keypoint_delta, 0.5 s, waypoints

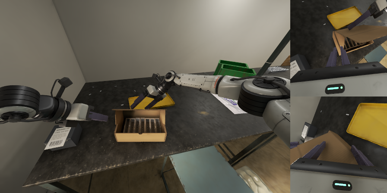R -31 413 438, -64 76 -1, 67 57 47, 110. L -192 342 294, 32 79 51, 94 -24 -22, 16. Base. Head 0 37. Camera 531, 0 60 80, 100 0 0

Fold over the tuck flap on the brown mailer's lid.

R500501500500500500500500500 L443494534598445428571511432 B500500500 E500500
